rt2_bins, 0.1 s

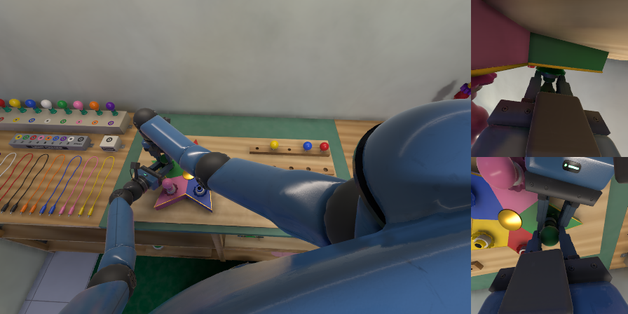R 654 -15 893, 1 0 -100, 58 81 1, 37. L 652 -10 855, 51 -81 -28, 85 53 2, 32. Base. Camera 85 -34 1619, 49 -27 -83, -48 -88 0

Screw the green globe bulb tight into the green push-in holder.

0 128 128 127 127 128 111 179 128 128 127 128 128 128 192 128 128 128
